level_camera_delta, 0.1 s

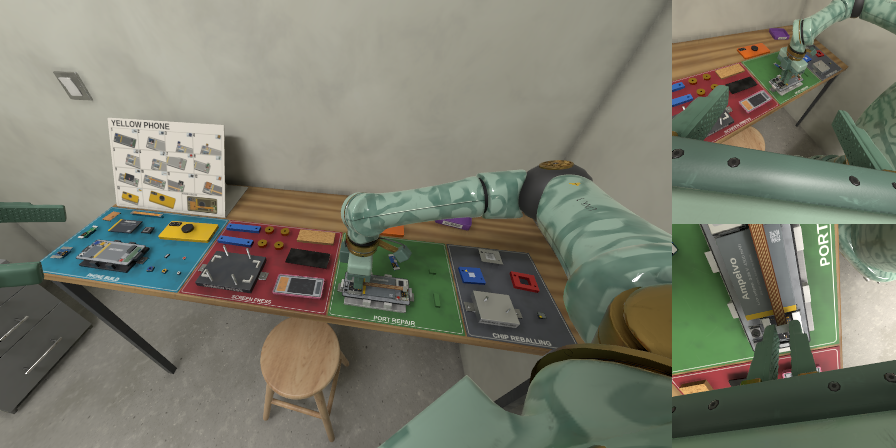R 55 508 362, 0 100 0, -15 0 -99, 13. L -322 196 193, 79 39 47, 54 -9 -84, 110. Base. Camera 568, 0 67 74, 100 0 0

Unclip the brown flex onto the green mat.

R491496517500500500487 L500500500 B500500500
